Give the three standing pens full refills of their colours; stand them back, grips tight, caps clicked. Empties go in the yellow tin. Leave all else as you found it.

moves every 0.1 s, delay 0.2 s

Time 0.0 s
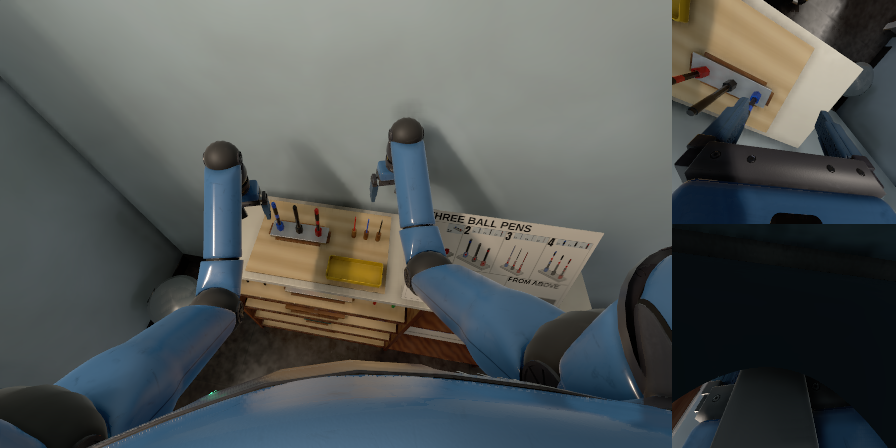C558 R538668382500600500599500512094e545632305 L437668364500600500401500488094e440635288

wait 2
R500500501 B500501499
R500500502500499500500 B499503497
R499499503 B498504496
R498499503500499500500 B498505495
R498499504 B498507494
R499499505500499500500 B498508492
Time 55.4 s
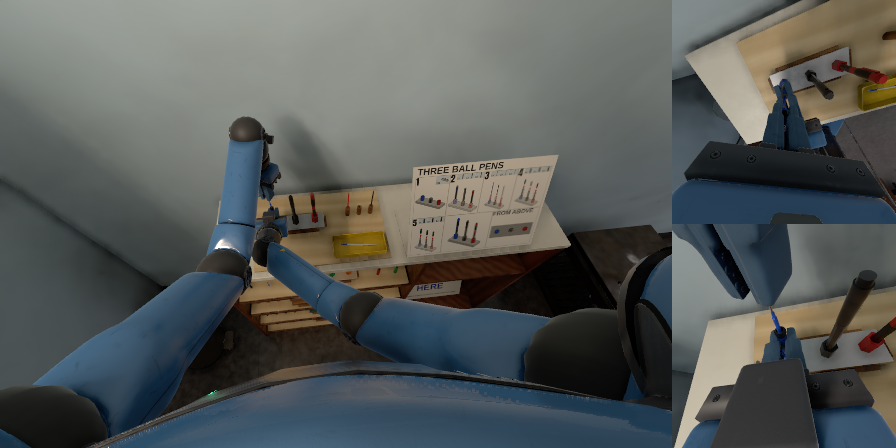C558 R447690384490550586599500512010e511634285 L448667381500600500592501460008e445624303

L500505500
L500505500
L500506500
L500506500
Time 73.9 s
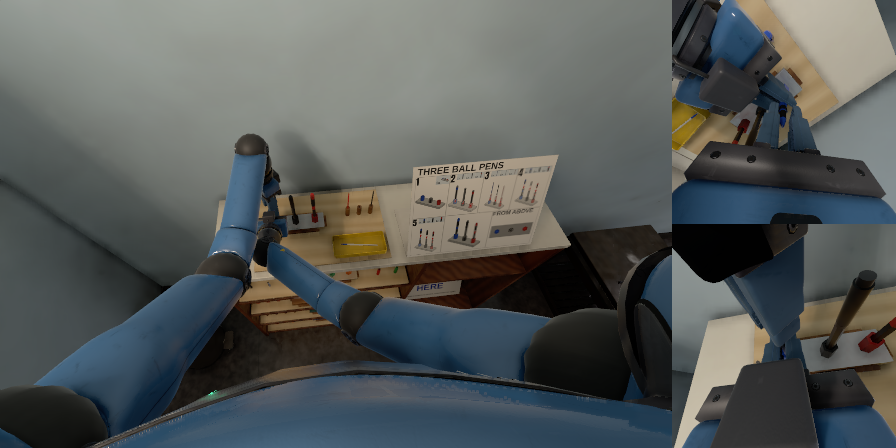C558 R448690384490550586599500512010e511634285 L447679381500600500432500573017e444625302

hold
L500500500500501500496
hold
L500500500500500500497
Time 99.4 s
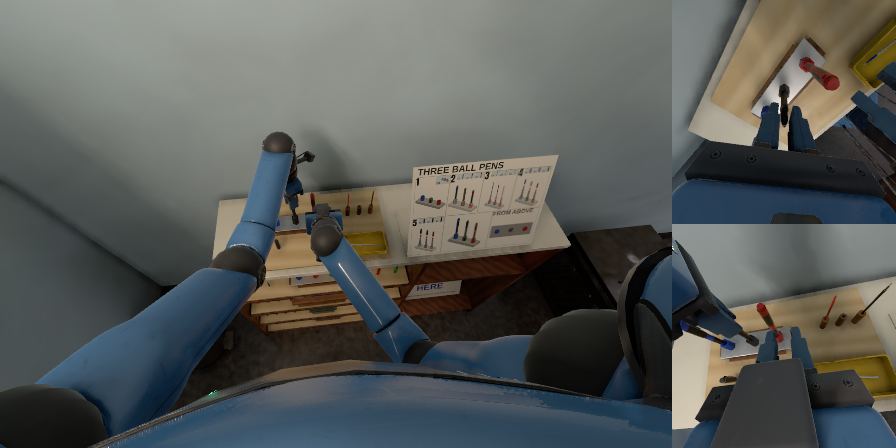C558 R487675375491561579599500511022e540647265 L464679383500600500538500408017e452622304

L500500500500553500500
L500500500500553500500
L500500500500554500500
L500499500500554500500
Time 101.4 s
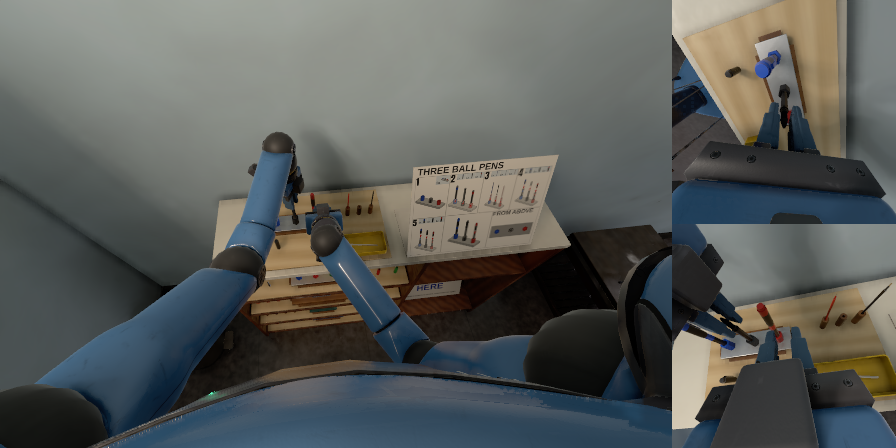C558 R487675375491561579599500511022e540647265 L464679383500600500552500586017e452622304

L500500500501553500500
L500500499500550500500
L500499499500532500500
hold
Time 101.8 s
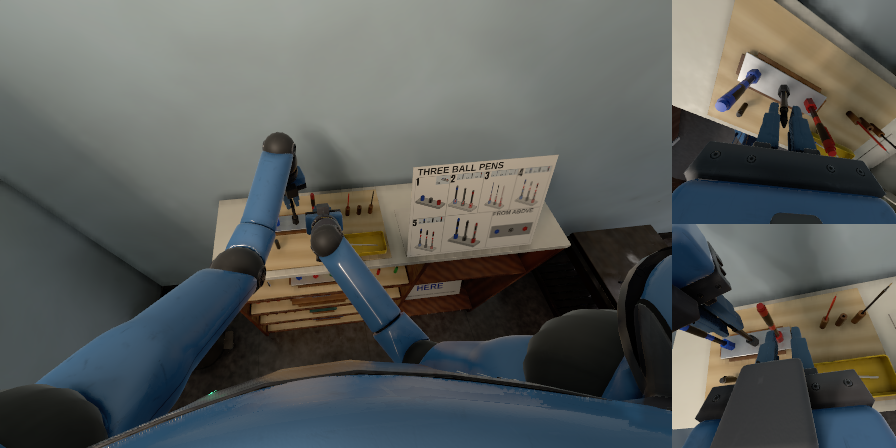C558 R487675375491561579599500511022e540647265 L464679383500600500597500524017e452622304

L500500500
L500500500500500500483
hold
hold
hold
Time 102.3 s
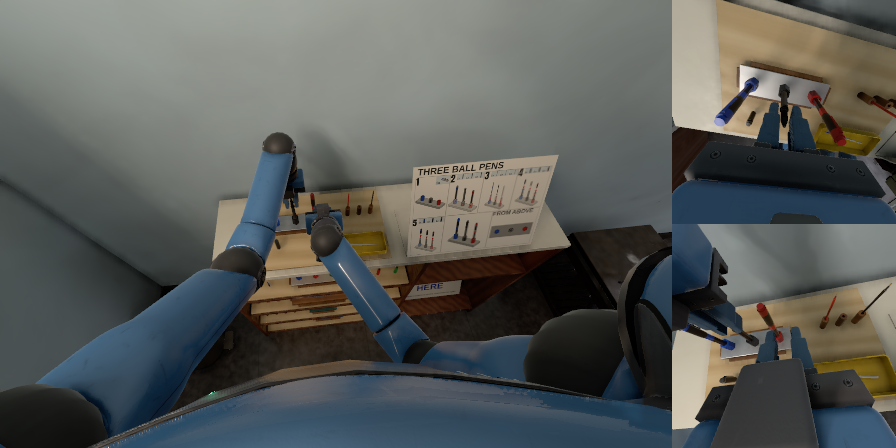C558 R487675375491561579599500511022e540647265 L464679383500600500599500514017e452623303

hold
hold
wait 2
L500500500500477500500
L500500500500455500500
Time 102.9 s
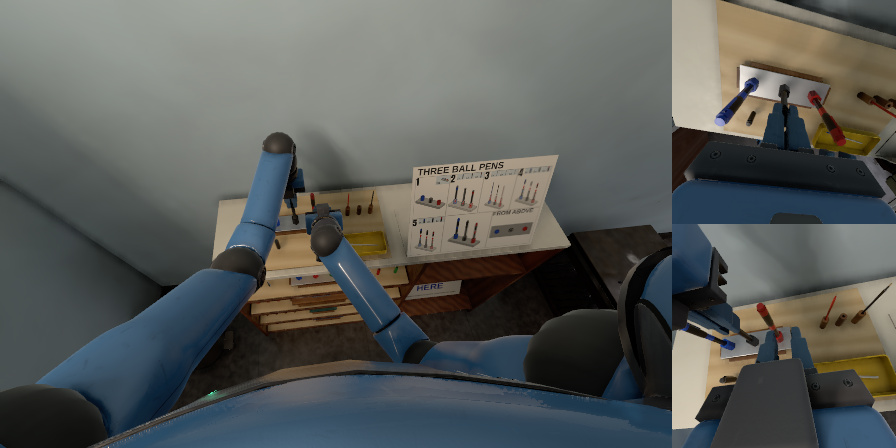C558 R487675375491561579599500511022e540647265 L464679383500600500599500514008e452623303

L500500500500447500500
L500500500500446500500
L500500500500447500500
L500500500500447500500
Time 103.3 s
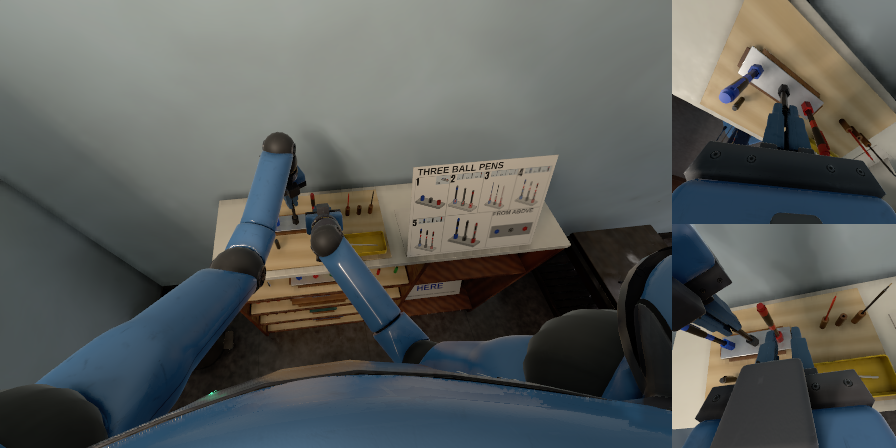C558 R487675375491561579599500511022e540647265 L464679383500600500571500570008e452622304

L500500500500446500500
L500500499500446500500
L500500499500446500500
L500500500500446500500
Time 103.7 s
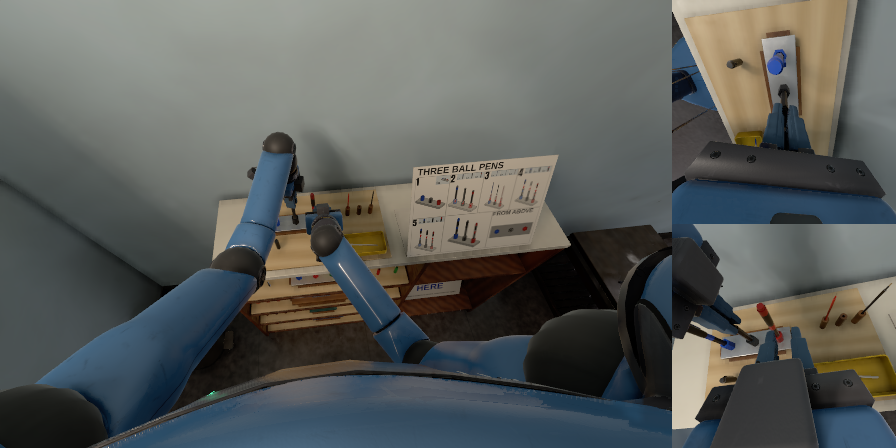C558 R487675375491561579599500511022e540647265 L464679383500600500497500600008e452623303

L500500500499447500500
L500500500500447500500
L500500500500446500500
L500500500500446500500
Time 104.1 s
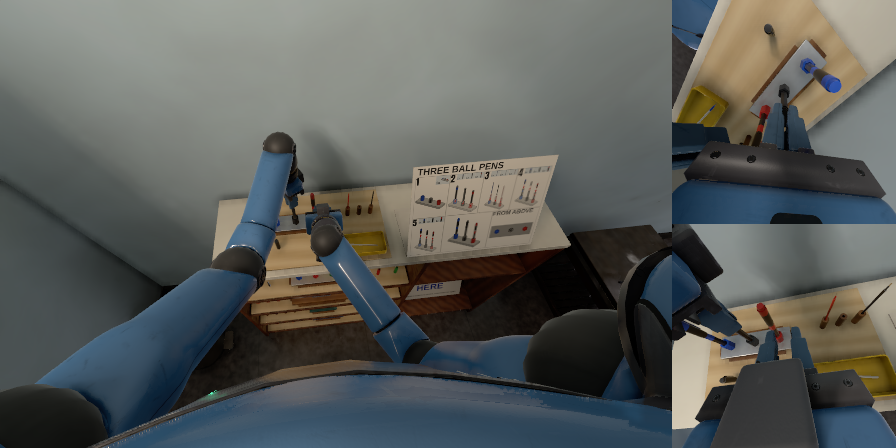C558 R487675375491561579599500511022e540647265 L464679383500600500426500567008e452622304

L500500500500447500500
L500500500500447500500
L500500500500446500500
L500500500500446500500
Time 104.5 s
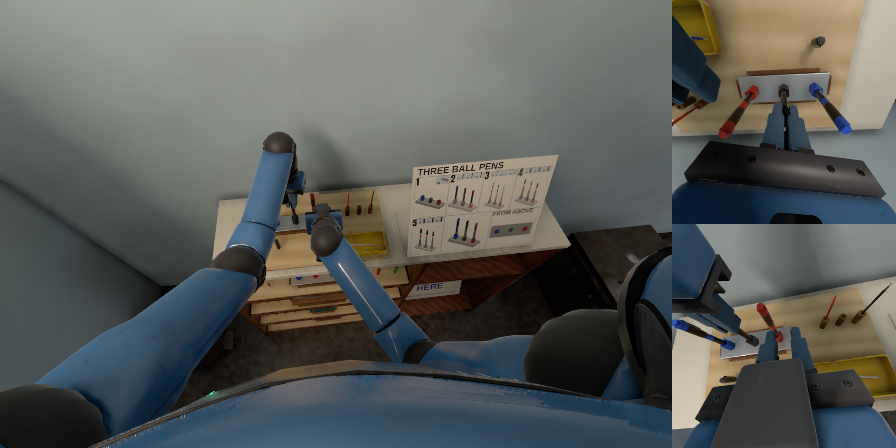C558 R487675375491561579599500511022e540647265 L464679383500600500400500492008e452622304

L500500499500446500500
L500500499500447500500
L500500500500447500500
L500500500500446500500
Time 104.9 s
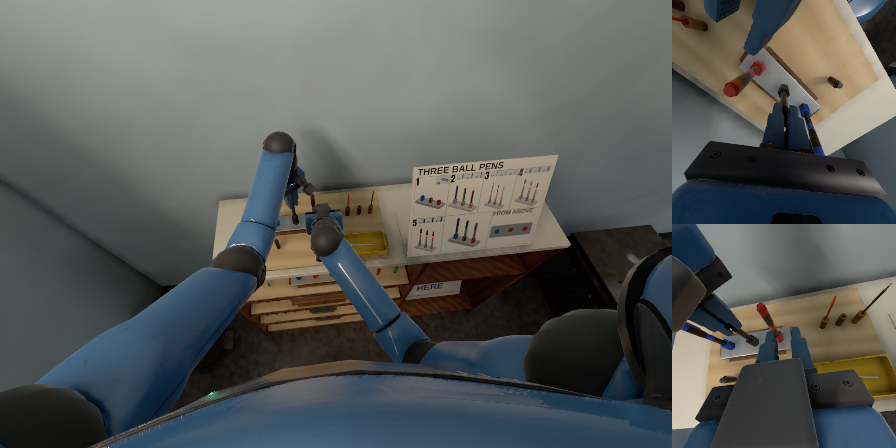C558 R487675375491561579599500511022e540647265 L464679383500600500438500422008e452622304

L500500500500446500500
L500500500500447500500
L500500500500446500500
L500500500500446500500
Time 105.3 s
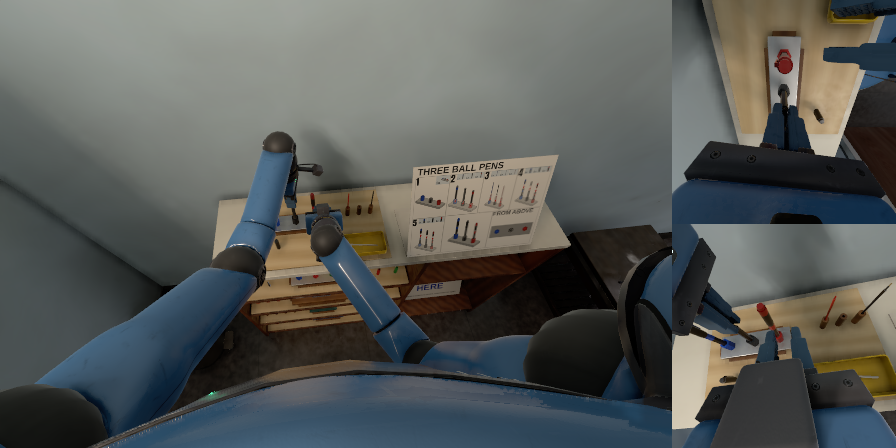C558 R487675375491561579599500511022e540647265 L464679383500600500514500401008e452622304

L500500500500447500500
L500500499500450500510
L500500499500469500509
L500500500500489500500
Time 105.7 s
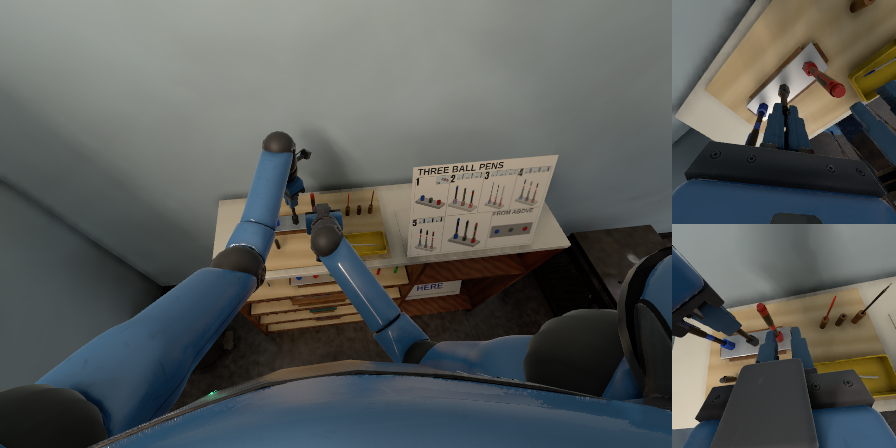C558 R487675375491561579599500511022e540647265 L464678383500600500581500441008e452622304

hold
hold
L500499500
L500499500500504500500
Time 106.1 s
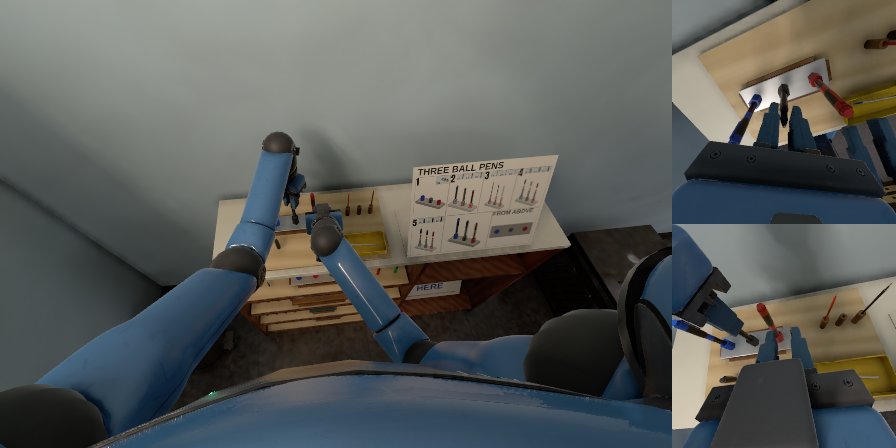C558 R487675375491561579599500511022e540647265 L464679383500600500591500458017e452622304

L500499500500522500500
L500500500500541500500
L500500500500549500500
L500499500501551500500
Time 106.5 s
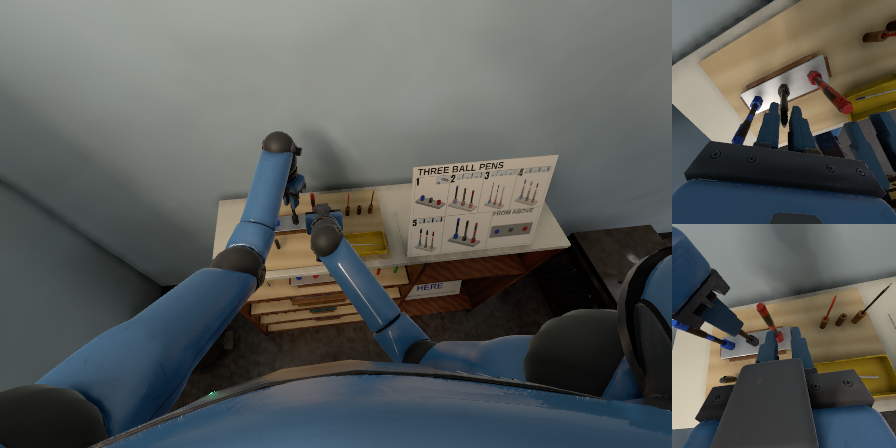C558 R487675375491561579599500511022e540647265 L464678383500600500579500438017e452622304

L500499499501552500500
L500500499500552500500
L500500499499551500500
L500500500500551500500
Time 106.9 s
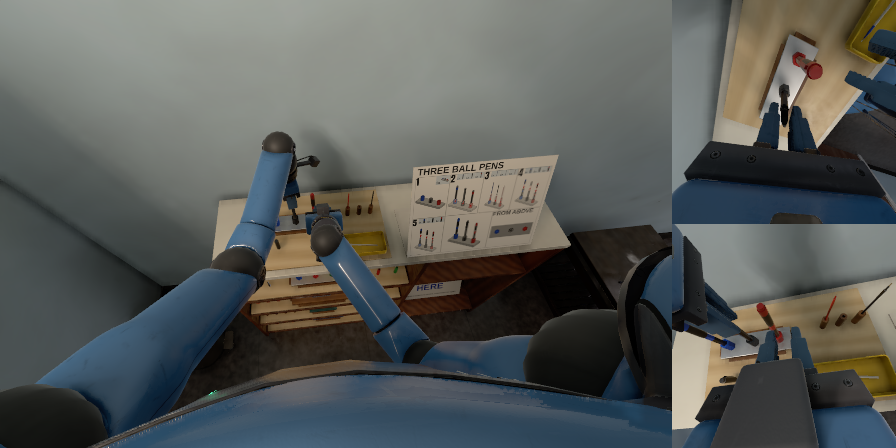C558 R487675375491561579599500511022e540647265 L464678383500600500513500401017e452623303

L500500500500551500500
L500500500500548500500
L500499500500530500500
hold
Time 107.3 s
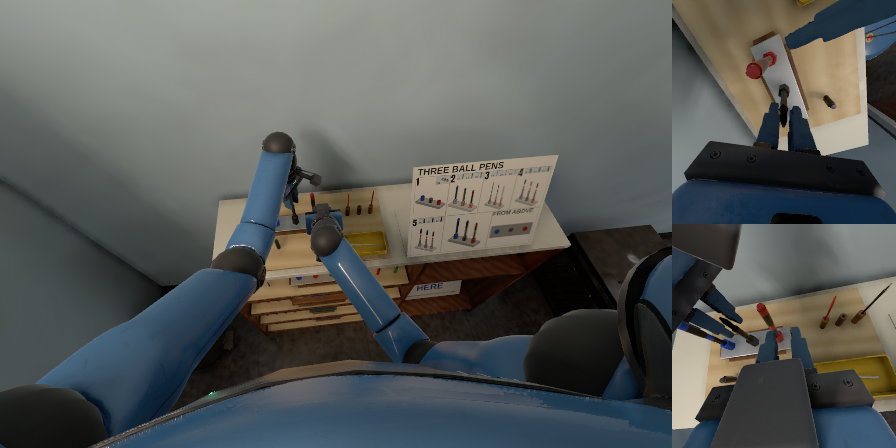C558 R487675375491561579599500511022e540647265 L464679383500600500440500420017e452622304

L500500500500501500500
L500500500500500500483
hold
hold
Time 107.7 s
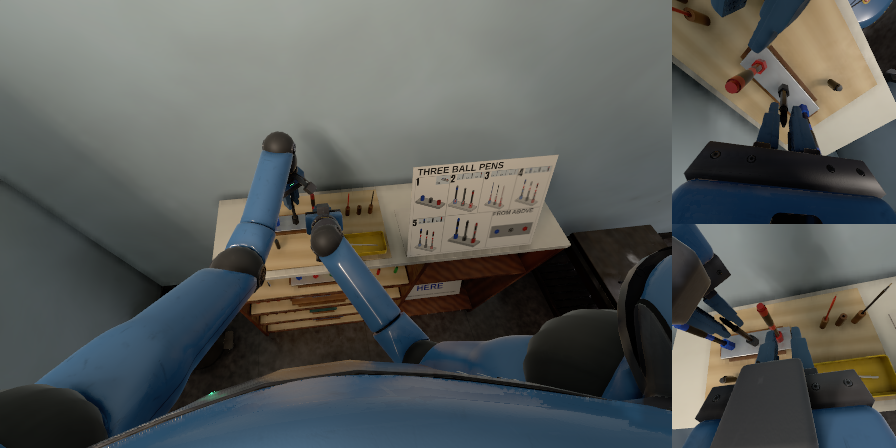C558 R487675375491561579599500511022e540647265 L464679383500600500427500432017e452622304

hold
L500499499500496500500
L500499499500478500500
L500500500500459500500
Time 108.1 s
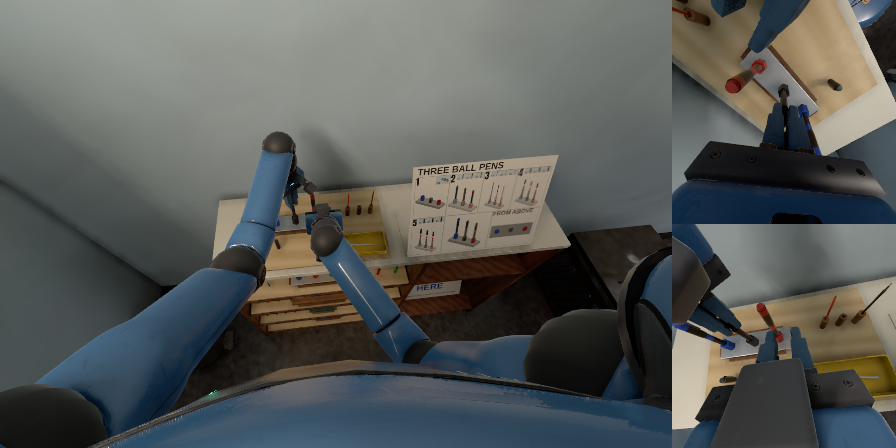C558 R487675375491561579599500511022e540647265 L464678383500600500429500430008e452622304

L500500500500451500500
L500499500500449500500
L500499500500449500500
L500499500500449500500
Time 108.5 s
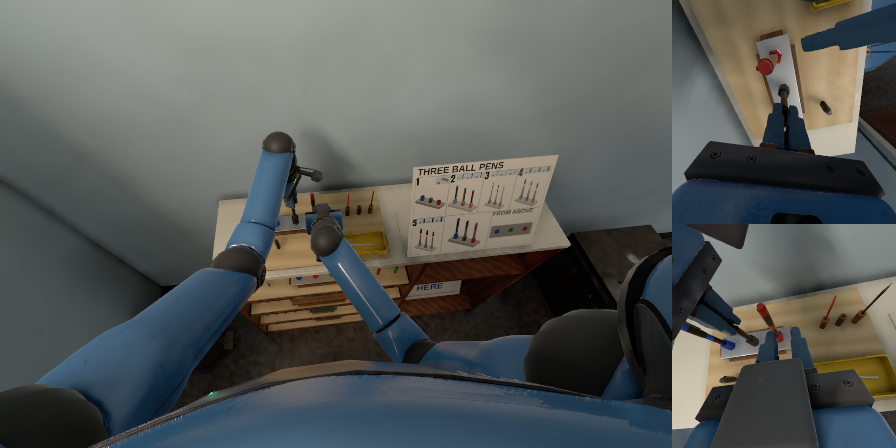C558 R487675375491561579599500511022e540647265 L464678383500600500489500401008e452622304

L500499500500449500500
L500499500500449500500
L500499500500448500500
L500499500500452500500
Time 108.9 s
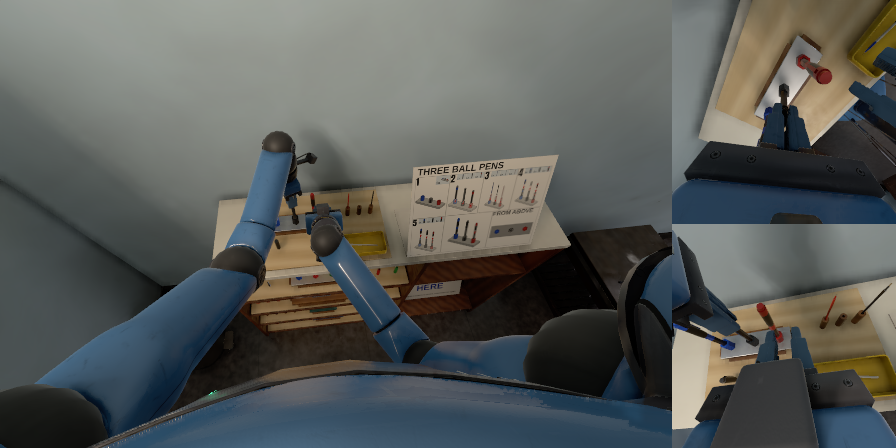C558 R487675375491561579599500511022e540647265 L464678383500600500562500421008e452622304

L500496499500470501500
L500493499
L501488500500499500500
L501483500
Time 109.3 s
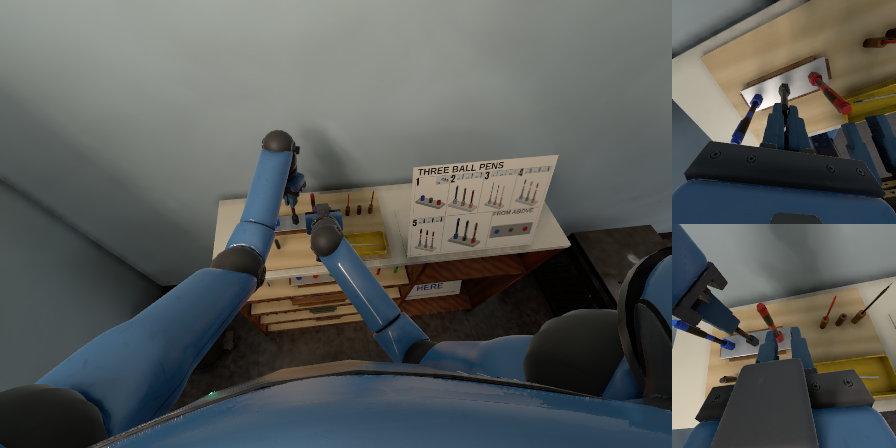C558 R487675375491561579599500511022e540647265 L464677383500600500590500457008e452622304

L500478500
L500475499
L500478499
L500485500
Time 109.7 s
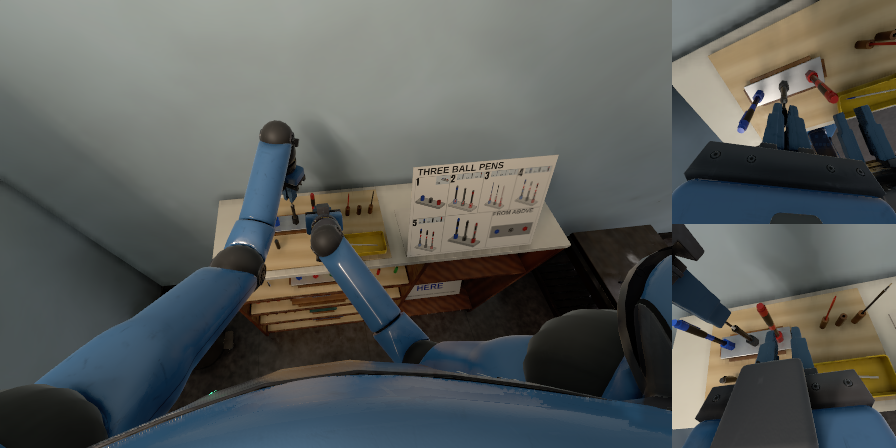C558 R487675375491561579599500511022e540647265 L464668383500600500590500457008e452622304

L500492500
hold
hold
hold
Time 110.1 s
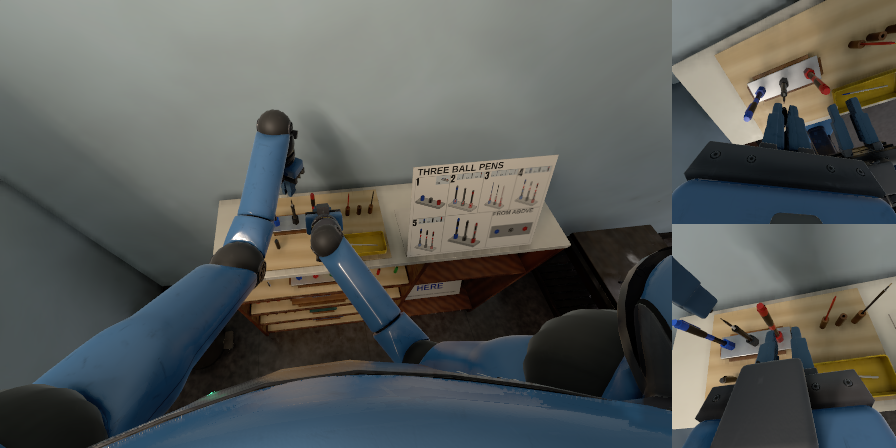C558 R487675375491561579599500511022e540647265 L464663383500600500590500457008e452621305

L489500498500498500500
L476500497500496500500
L464500495500494500500
R497500500 L457500494500493500500
R488500500 L453499494500492500500
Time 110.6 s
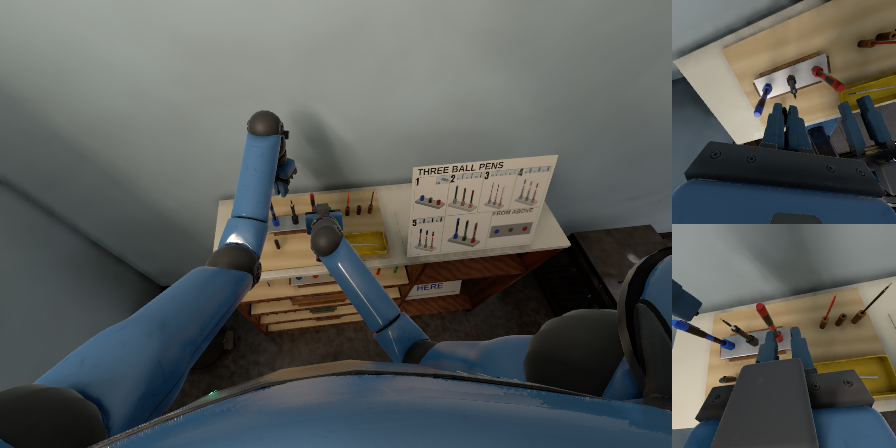C558 R487675375491561579599500511022e540647265 L454663381500600500593500462008e447623304

R477500499 L452500494500492500500
R467500499499500499500 L456500495500493500500
R462500500 L462500495500494501500
R464501502 L471500496500495501500
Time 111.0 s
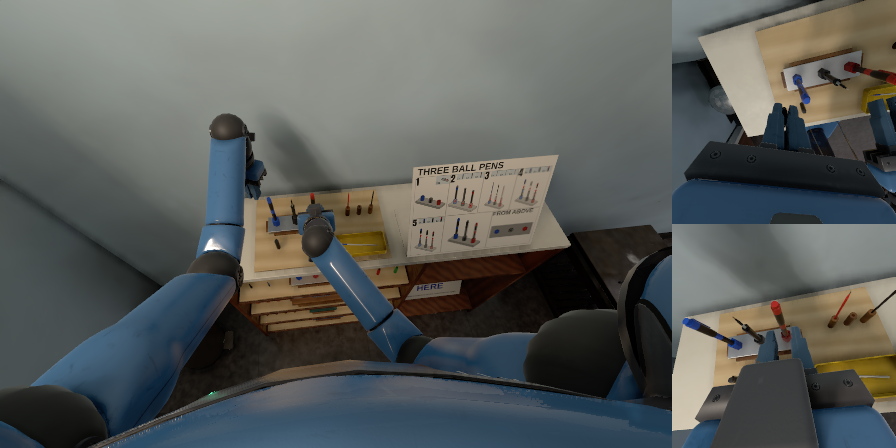C558 R478675375491561578599500511022e536646269 L434663379501600500596499473008e439625302

R471501503 L481500498500497500500
R481501507 L492499499
R489501511 L498499499
R495501514
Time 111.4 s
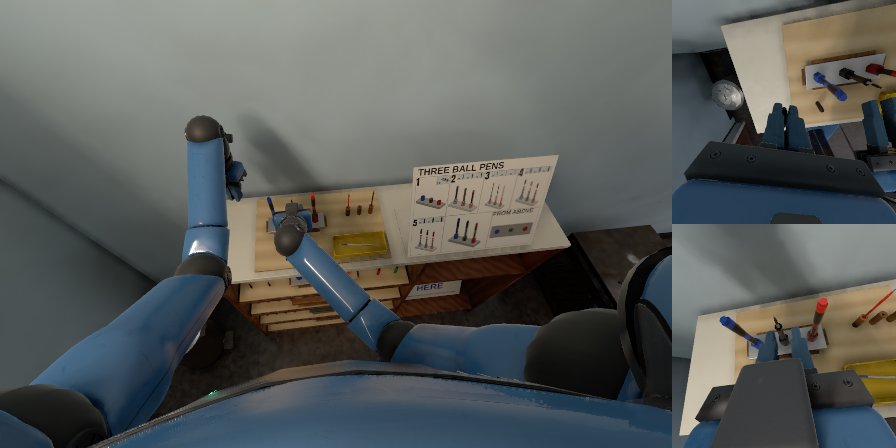C558 R466676377492562578599499511022e528643275 L425663378500600500598500478008e435625301

R498501516
R498501515
R498501512
R499500507
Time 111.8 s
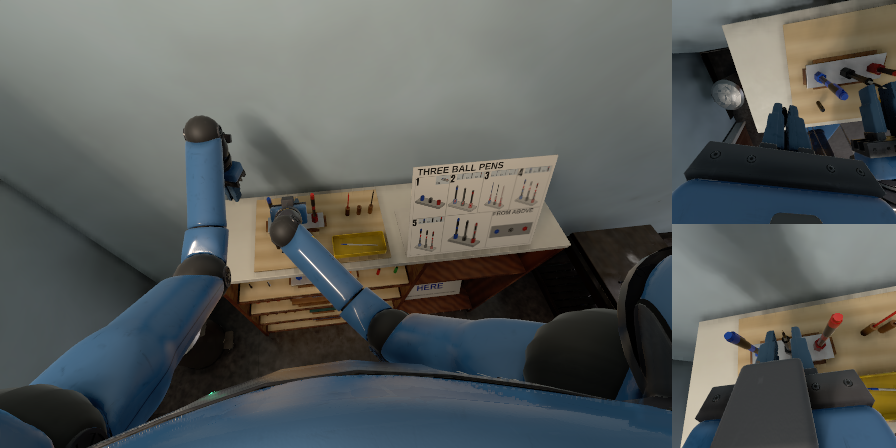C558 R464676384491562578599500511022e524641280 L425663378500600500598500478008e435625301

R500500502
hold
R500499499500500500478
hold
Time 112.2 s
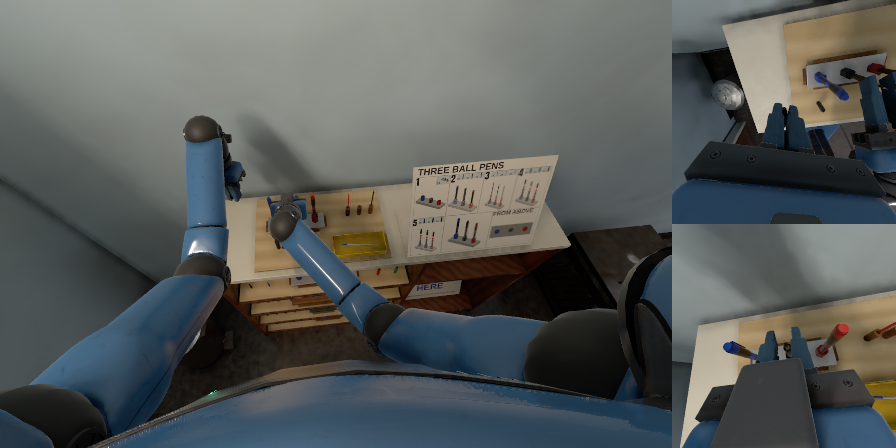C558 R463677386491562578599500511022e523640281 L425663378500600500598500478008e435625301

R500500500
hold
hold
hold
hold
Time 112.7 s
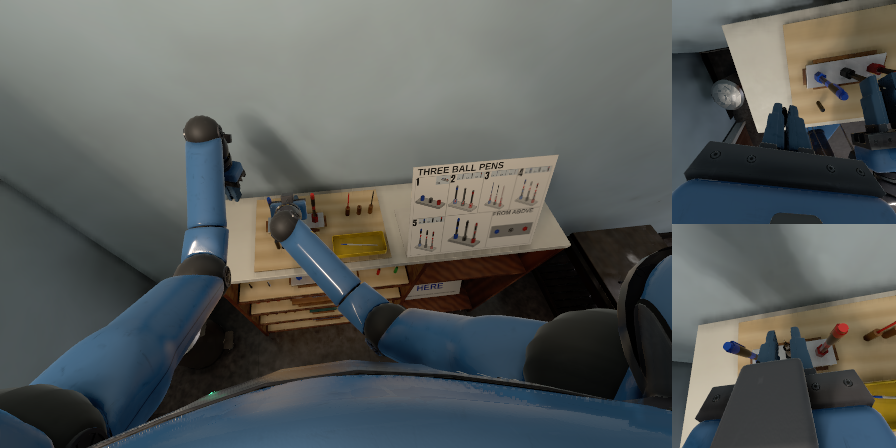C558 R463677385491562578599499511006e523640281 L425663378500600500598500478008e435625301

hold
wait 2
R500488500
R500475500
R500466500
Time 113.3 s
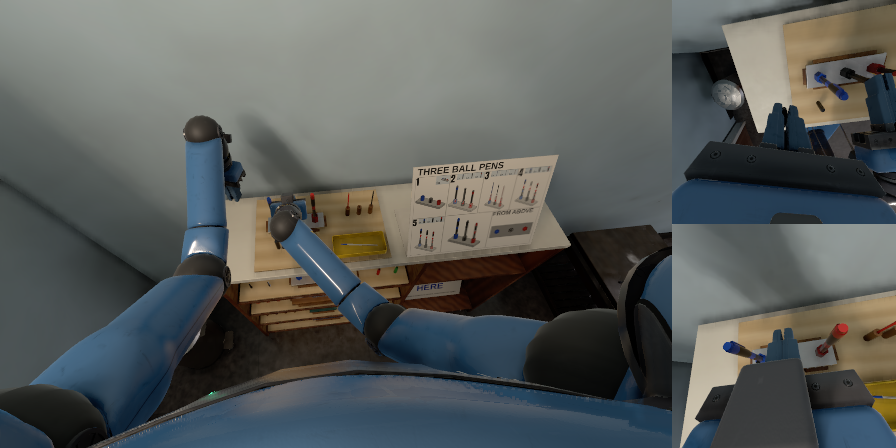C558 R463676385492562578599499511003e523640281 L425663378500600500598500478008e435625301

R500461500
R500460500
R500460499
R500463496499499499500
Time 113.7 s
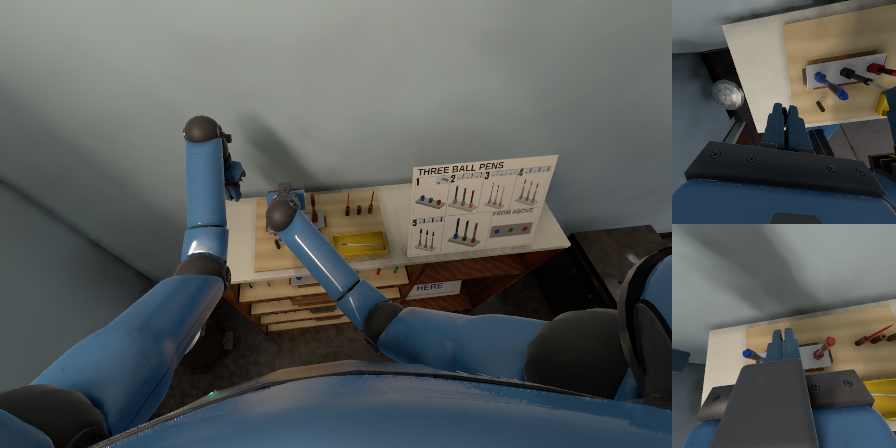C558 R463661386491562578599500511004e522639283 L425663378500600500598500478008e435625301

R501468490497497497500
R503481479493491492500
R505496469488484487500
R510510469485481484500
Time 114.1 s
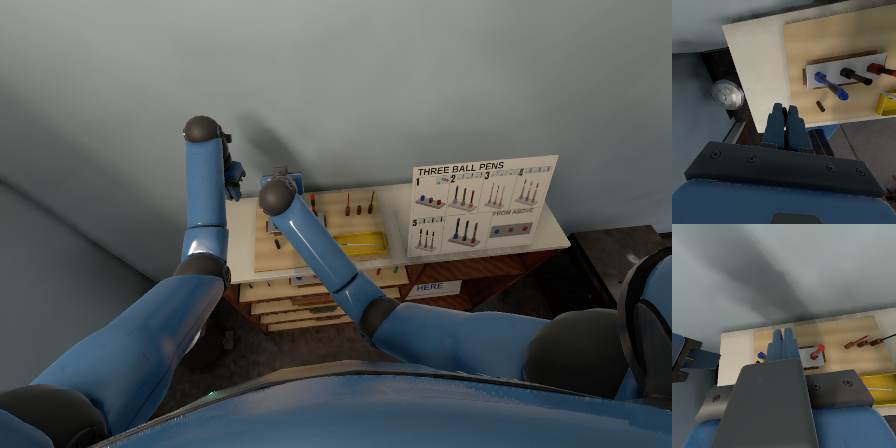C558 R464646382490565576599497515003e520638284 L425663378500600500598500478008e435625301

R517520475484481483500
R522528482484481483500
R526533487485481484500
R528535489484481484500
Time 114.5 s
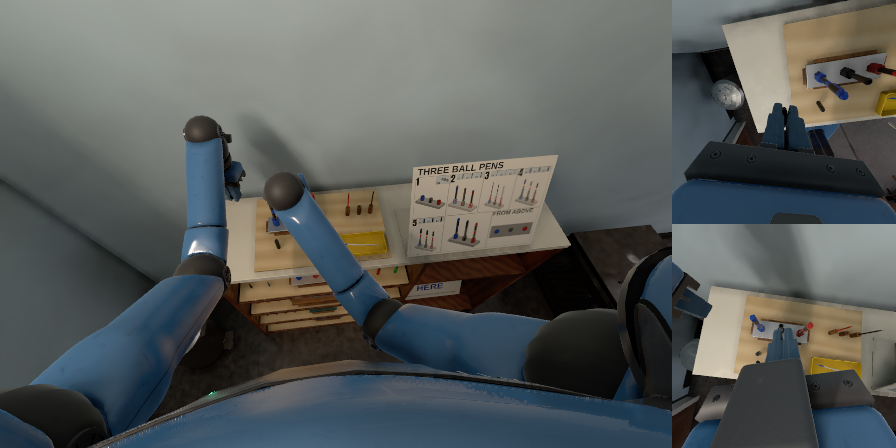C558 R469651370489582557588481544003e523639284 L425663378500600500598500478008e435625301

R528534489484481483500
R528532489485481483500
R528532489485481484500
R529532489485481484500
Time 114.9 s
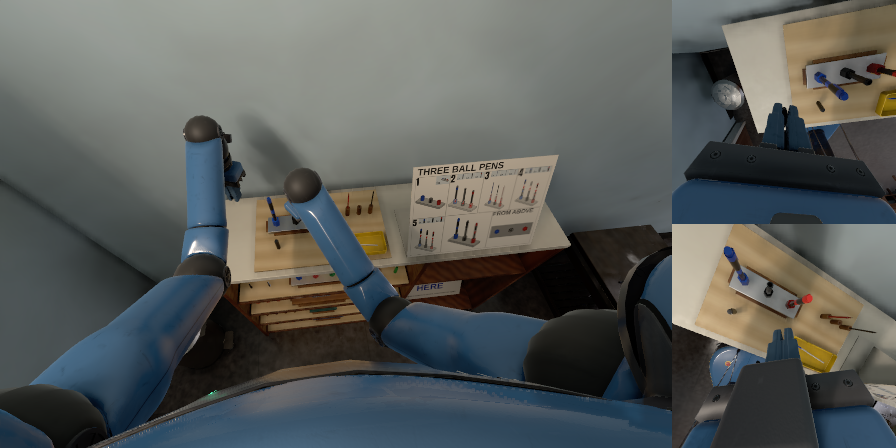C558 R481666365498594534565476572003e526640285 L425663378500600500598500478008e435625301

R530531489485481483500
R530530490485481483500
R529529491485481484500
R526526491487483485500
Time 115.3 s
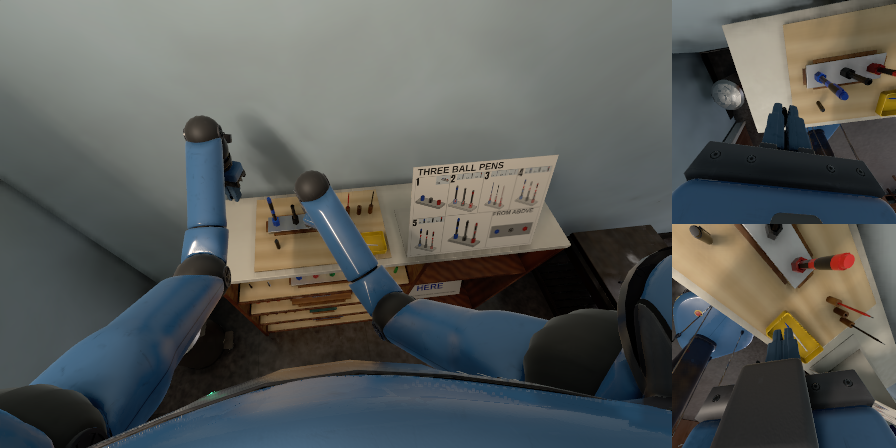C558 R494680360515598513535483592003e527639288 L425663378500600500598500478008e435625301

R522522493489486487500
R517516495492489491500
R512511496494492494500
R506506497
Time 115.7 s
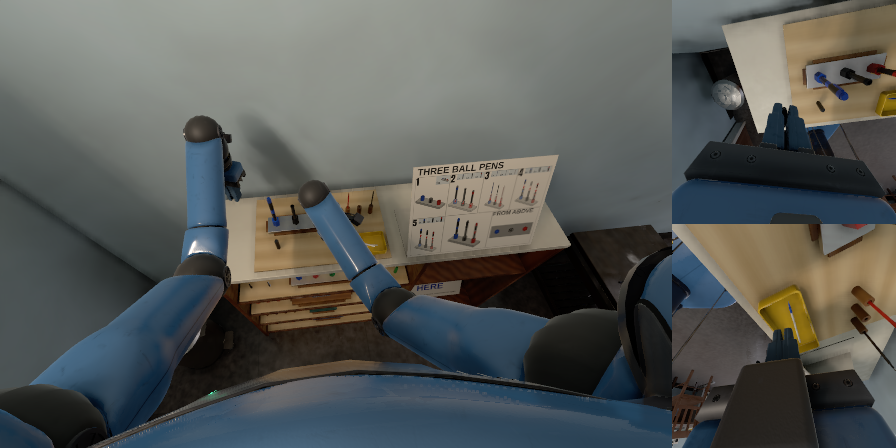C558 R505691357534594500509497600003e527638289 L425663378500600500598500478008e435625301

hold
hold
R500499500500500499500
hold
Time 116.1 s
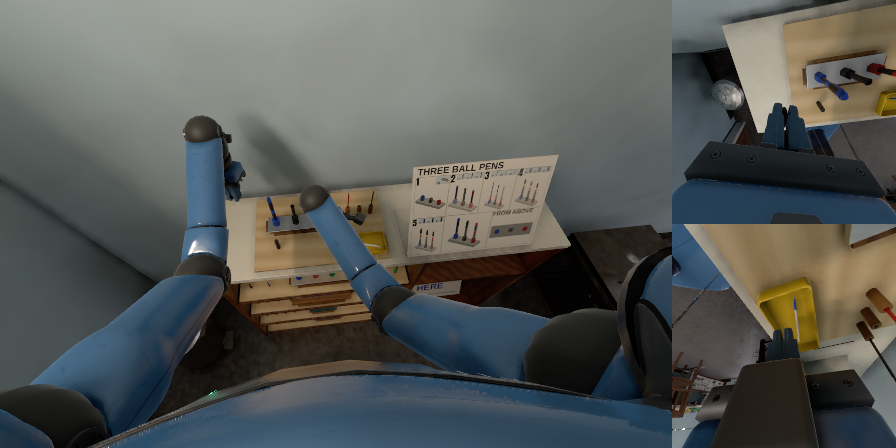C558 R507693356537593498504500600003e527638289 L425663378500600500598500478008e435625301

hold
R500508500501499501500
R500516500501497501500
R500518499
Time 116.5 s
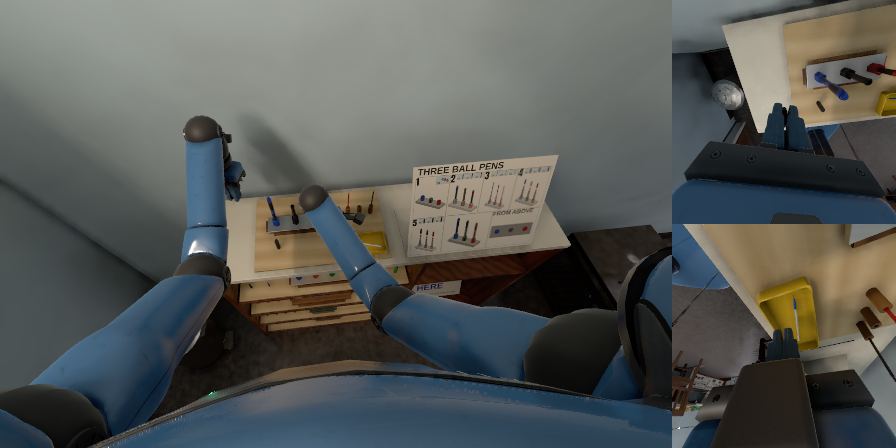C558 R507694356538593499503500600003e527638289 L425663378500600500598500478008e435625301

R500515499500499501517
R500509500
hold
hold
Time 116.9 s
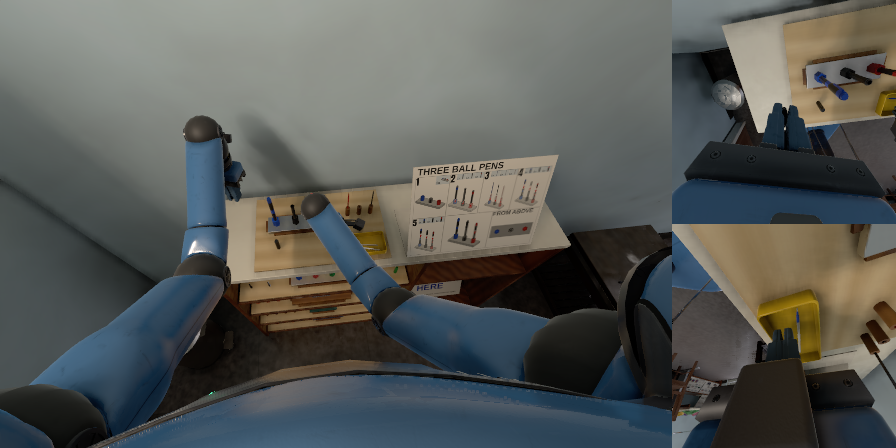C558 R507701356537593500501500600010e527638289 L425663378500600500598500478008e435625301

hold
hold
hold
R500488500
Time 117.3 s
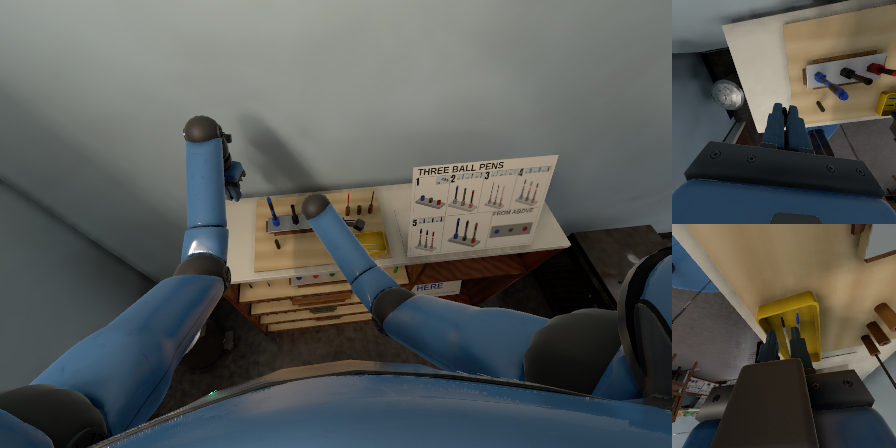C558 R507701356537593500501500600020e527638289 L425663378500600500598500478008e435625301

R500476500501501500500
R503472503503504503500
R506474507505508506500
R508482510510513511500
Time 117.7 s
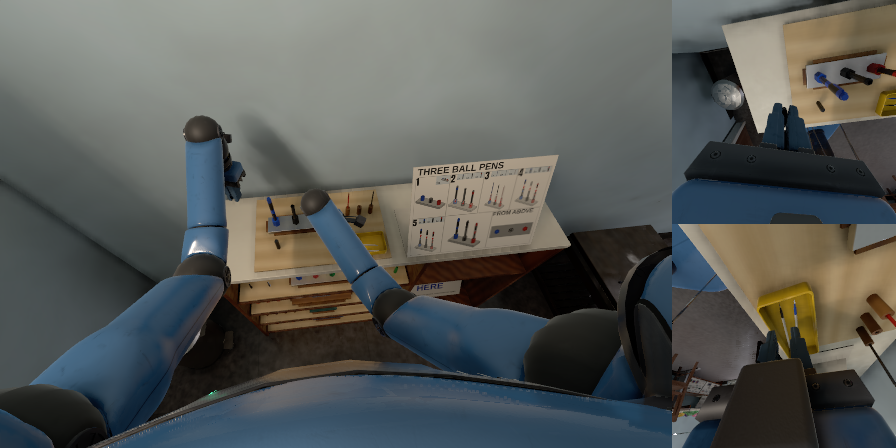C558 R507693357535594501504498600020e528639288 L425663378500600500598500478008e435625301

R509491512513518515500
R511495514515520517500
R511496515515520517500
R511497515515520517500
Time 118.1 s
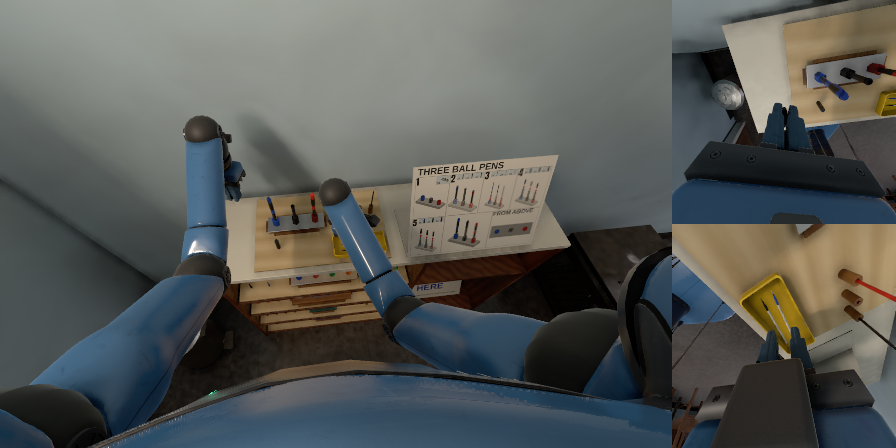C558 R511687362516598512530483594020e535642284 L425663378500600500598500478008e435625301

R511496516515520517500
R512495516515520517500
R512495516516520517500
R513495516516520516500
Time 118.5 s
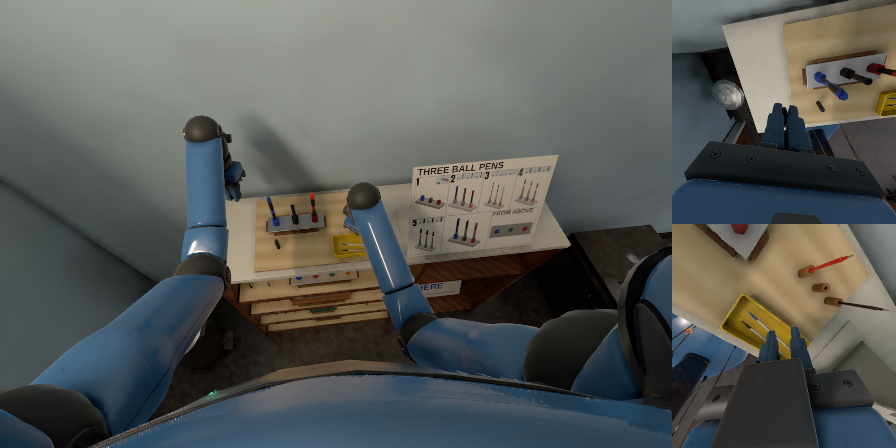C558 R516686369498595532562476575020e542645276 L425663378500600500598500478008e435625301

R513494516515520517500
R513493517515519517500
R514493516516519517500
R515493516516520517500
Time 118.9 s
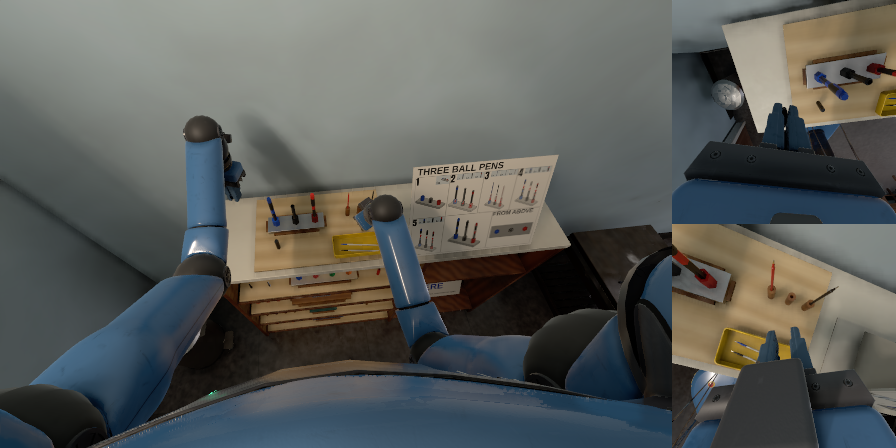C558 R522683377488583555586481547020e546647267 L425663378500600500598500478008e435625301

R514494516515520516500
R512496516512516513500
R508499516510512510500
R504502517506507506500
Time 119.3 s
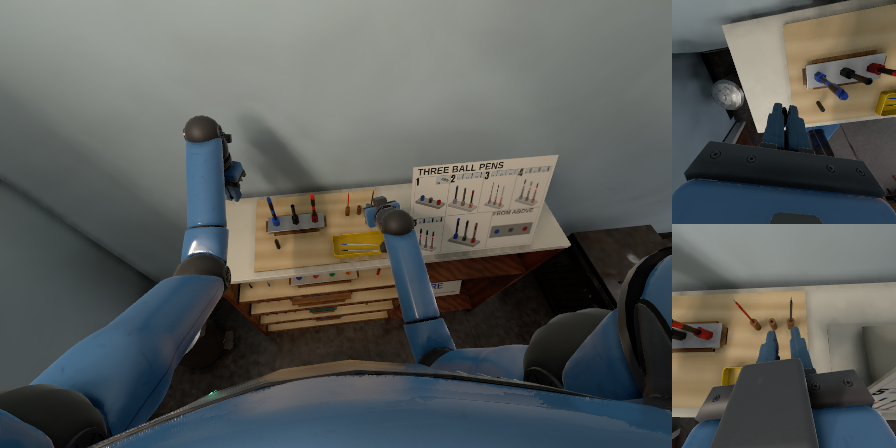C558 R528681384489566574598496518020e548648262 L425663378500600500598500478008e435625301

R500504516
R499502510
hold
R500500499
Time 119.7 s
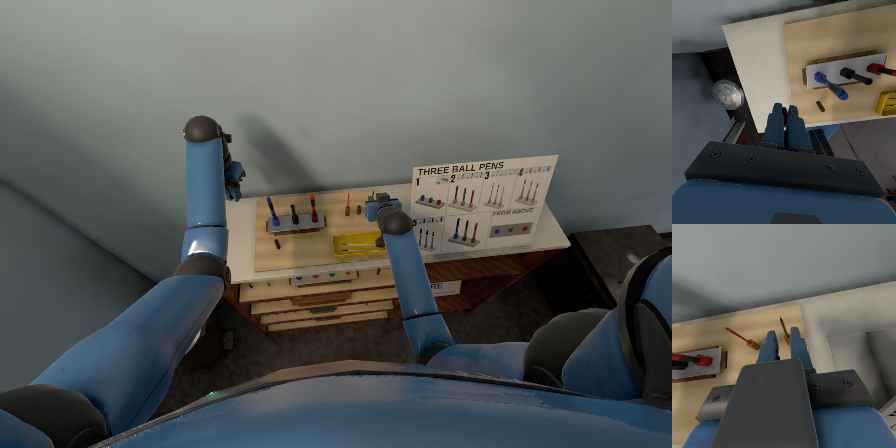C558 R529682390490561578599501511020e547648265 L425663378500600500598500478008e435625301

hold
hold
hold
R499500506
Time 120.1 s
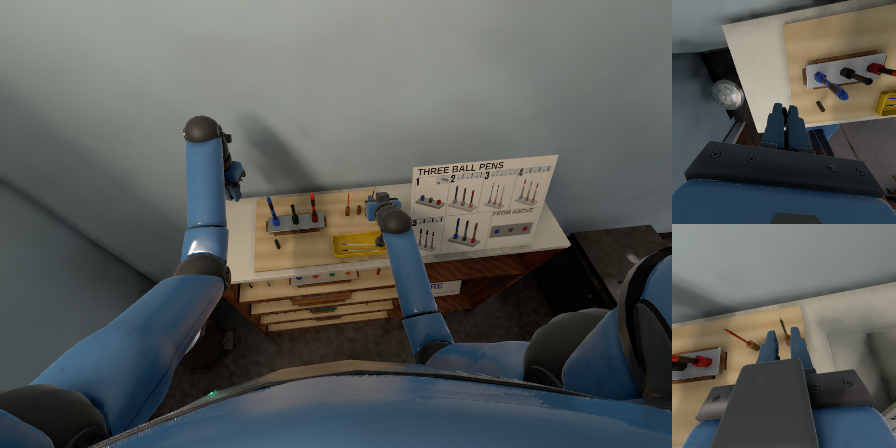C558 R529682390491561578599501512020e547648265 L425663378500600500598500478008e435625301

R498499511500500499500
R498499513
R499499512
R499499511
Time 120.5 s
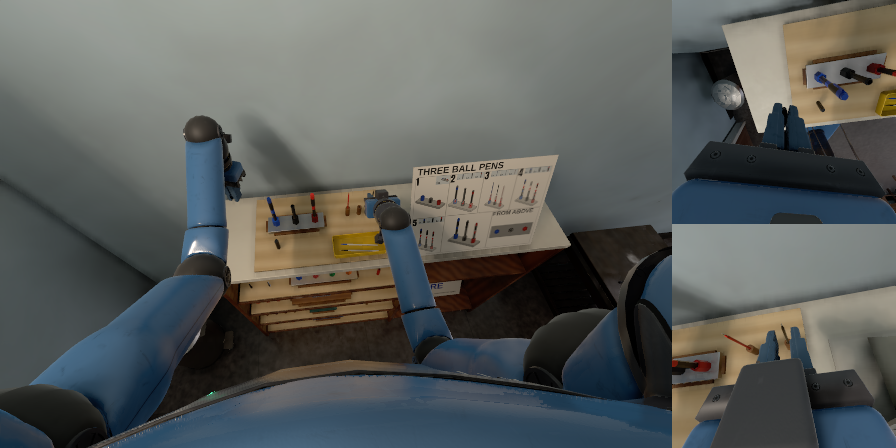C558 R528682394491561578599500512020e547647269 L425663378500600500598500478008e435625301

R499499509
hold
R500500501
R500500500500500500480
